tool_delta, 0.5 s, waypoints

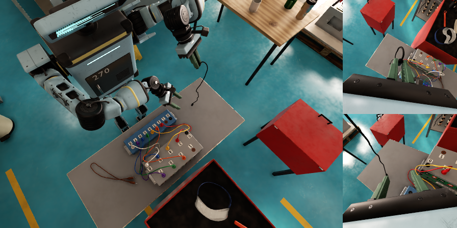R 55 902 450, 69 71 -11, -14 -2 -99, 58. L 123 639 505, 47 83 -30, -54 0 -84, 11. Base. Camera 1149, 1 92 39, 100 -2 0

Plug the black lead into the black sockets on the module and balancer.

R500500500 L553519438461521549489 B500500500
